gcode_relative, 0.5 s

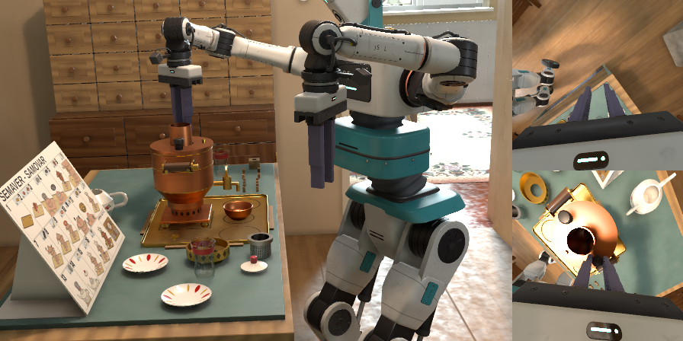R 499 -248 261, 0 0 -100, 25 -97 0, 25. L 530 433 286, 0 0 -100, 87 50 0, 31. Base. Camera 1266 1472 675, -48 -83 -28, -86 51 -4

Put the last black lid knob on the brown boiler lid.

T1 G91 G1 X0.0 Y-0.1 Z-7.9 A-0.1 B0.0 C-6.5 S16.3
